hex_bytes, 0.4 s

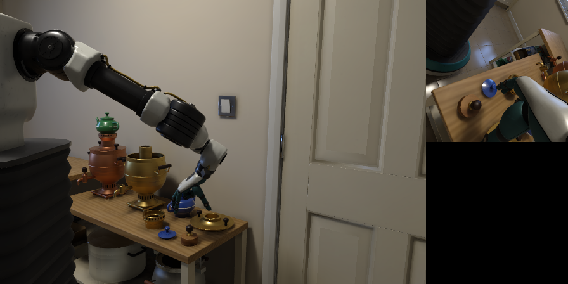R -67 404 1105, 15 97 17, -98 12 15, 96, tips 15 -12 123, 23 106 124, 6 106 125, -10 40 66, -21 39 60. Base. Camera 525, 0 15 99, 100 -2 0

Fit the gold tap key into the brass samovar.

8878528527DC7E57BD000800800800800800800800800800800800800800800800800800800
